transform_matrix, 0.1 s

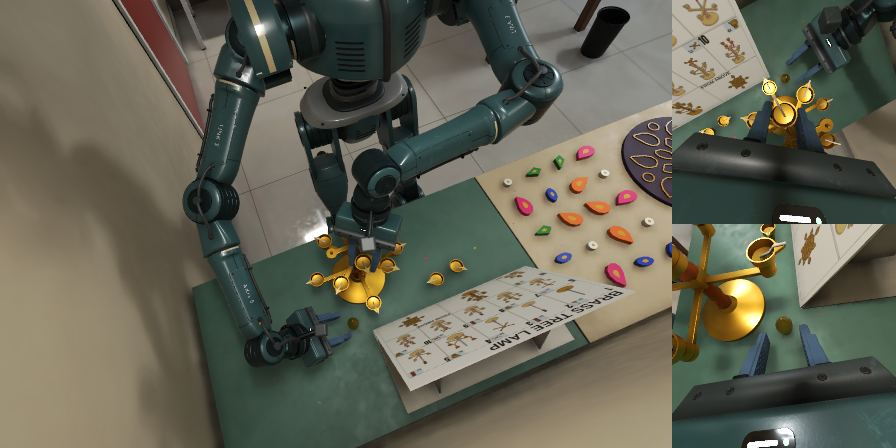R 517 -271 60, -7 70 -71, 99 10 0, 43. L 455 -181 244, 29 -25 -93, -65 -76 0, 32. Base. Camera 691 -263 913, -45 8 -89, 36 93 -9
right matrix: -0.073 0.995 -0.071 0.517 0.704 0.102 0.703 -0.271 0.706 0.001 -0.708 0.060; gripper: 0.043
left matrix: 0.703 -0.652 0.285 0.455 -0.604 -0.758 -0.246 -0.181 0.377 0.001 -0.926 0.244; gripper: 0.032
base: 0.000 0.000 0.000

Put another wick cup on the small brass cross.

left matrix: 0.702 -0.652 0.285 0.455 -0.604 -0.758 -0.246 -0.181 0.377 0.001 -0.926 0.244; gripper: 0.000
